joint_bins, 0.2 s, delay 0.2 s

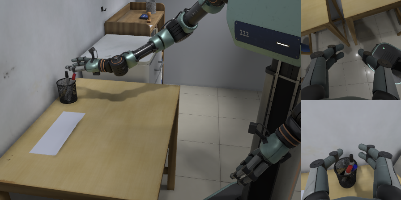R joints -15 51 81 -49 -46 -158, 474 -729 176, 62 -78 -10, -78 -62 2, 38, tips 0 -28 146, 12 27 147, -12 27 146. L joints -28 8 139 28 -80 37, 359 158 135, 45 -40 -80, -83 -52 -21, 34, tips 0 26 145, 12 -25 147, -12 -25 146. Torso joints 703. Camera 894 516 690, -50 -72 -48, -82 57 0

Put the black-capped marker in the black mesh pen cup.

110 140 158 152 104 122 120 128 128 128 128 128 128 128 128 128 128 128 128 128 128 128 69 128 128 128 128 128 128 128 128 128 128
